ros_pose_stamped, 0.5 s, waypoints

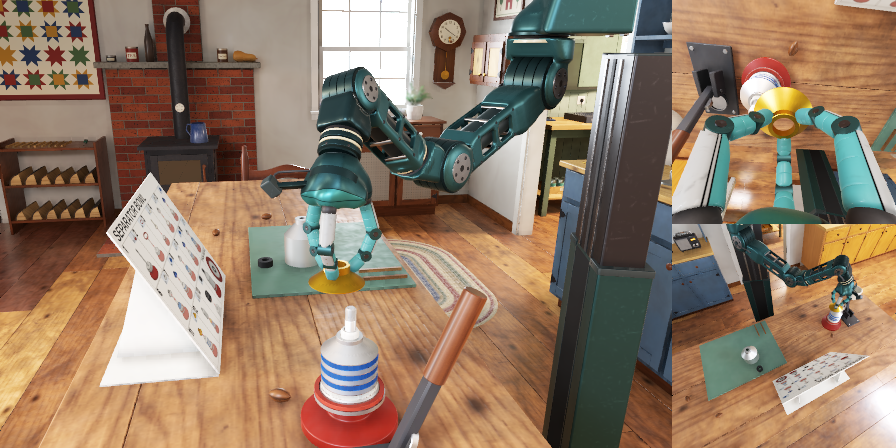R 415 504 236, 0 -1 -100, -10 -100 1, 31, tips 0 -24 152, 21 12 152, -21 12 152. Base. Camera 299 1207 525, 16 -94 -31, -99 -17 0
pose: {position: {x: 0.4149, y: 0.5040, z: 0.2355}, orientation: {x: 0.999, y: -0.049, z: 0.001, w: 0.007}}
gripper: {position: 0.0313}
thumb: {thumb_x: 0.0000, thumb_y: -0.0235, thumb_z: 0.1519}
index: {index_x: 0.0209, index_y: 0.0121, index_z: 0.1523}
middle: {middle_x: -0.0210, middle_y: 0.0121, middle_z: 0.1519}
base: {forward: 0.0000, left: 0.0000, turn_left: 0.000}

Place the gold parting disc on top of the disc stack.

pose: {position: {x: 0.3903, y: 0.5477, z: 0.2222}, orientation: {x: 1.000, y: 0.001, z: 0.002, w: 0.003}}
gripper: {position: 0.0167}
thumb: {thumb_x: 0.0000, thumb_y: -0.0127, thumb_z: 0.1473}
index: {index_x: 0.0069, index_y: 0.0021, index_z: 0.1453}
middle: {middle_x: -0.0080, middle_y: 0.0031, middle_z: 0.1459}
